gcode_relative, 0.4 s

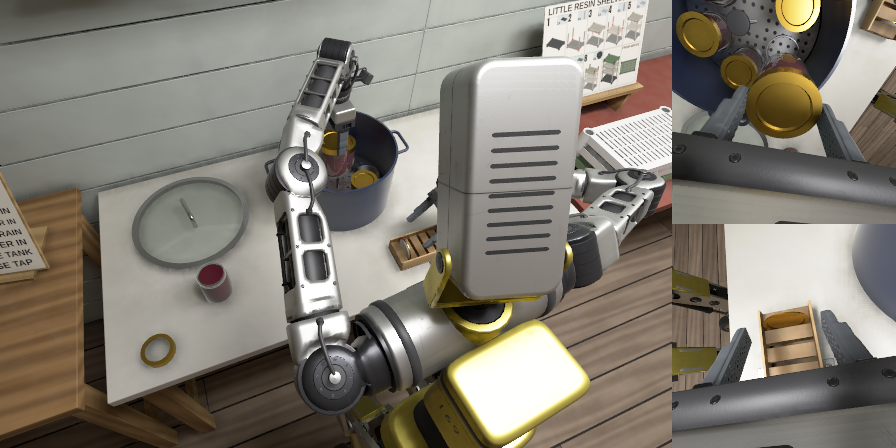R 333 -172 105, 5 71 -70, 100 -7 1, 76. L 546 -30 293, 0 1 -100, -100 3 0, 72. Base. Camera -85 287 931, 52 -27 -81, -44 -90 2

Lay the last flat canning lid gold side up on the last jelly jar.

T1 G91 G1 X-1.3 Y14.5 Z-18.1 A-0.4 B0.0 C-0.7 S75.6
T2 G91 G1 X1.9 Y1.5 Z-39.2 A-0.5 B0.0 C0.9 S66.5
